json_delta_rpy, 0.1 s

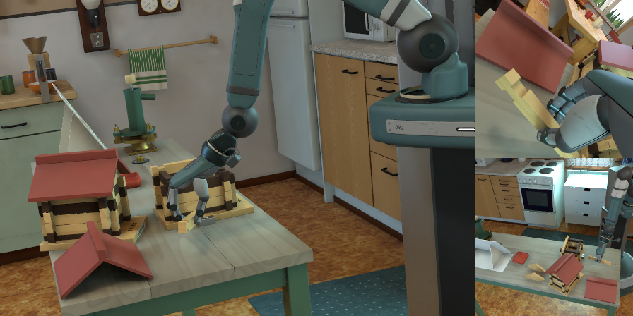R 340 -440 64, 2 -6 -100, 52 -85 6, 11, tips 15 34 125, 24 61 125, 6 60 125. Base. Camera 1420 547 550, -76 -60 -24, -59 80 -11

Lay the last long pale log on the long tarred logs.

{"arm": {"position": {"x": -7.5, "y": -1.8, "z": 5.0}, "rotation": {"roll": 0.9, "pitch": -4.3, "yaw": -5.5}, "grip": 0.00}}
